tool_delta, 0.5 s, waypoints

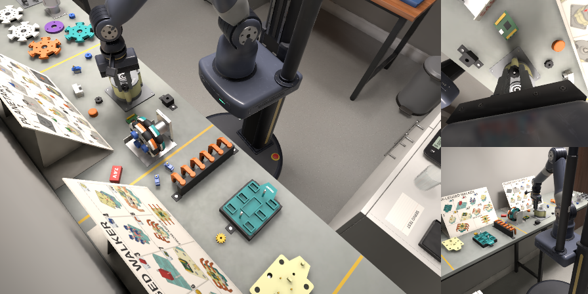R -264 711 674, 0 100 0, -92 0 -39, 22. Base. Camera 1669, 5 84 54, 100 -6 0

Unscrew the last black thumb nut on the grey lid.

R500499500500500381478 B500500500
